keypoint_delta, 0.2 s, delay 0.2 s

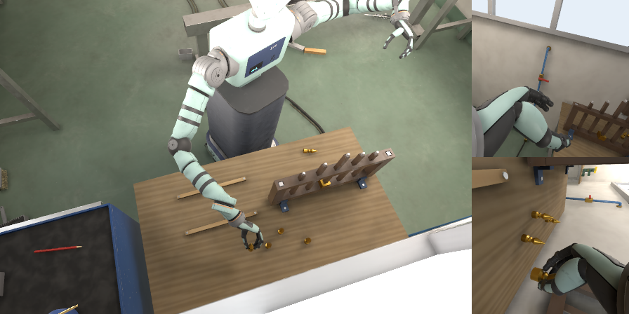R 70 1119 149, 2 64 -77, 100 0 2, 15, tips 11 25 105, 19 53 105, 3 53 103. L 621 840 840, -54 50 -68, -79 0 62, 56, tips 13 -5 104, 18 -74 106, 4 -74 105. Base. Camera 1224, 1 91 42, 100 -1 0

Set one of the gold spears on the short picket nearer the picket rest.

R553436552512501501483502500t500514496i499495499m500494497 L500500500505500497498500503t500500500i500500500m500500500 B500500500
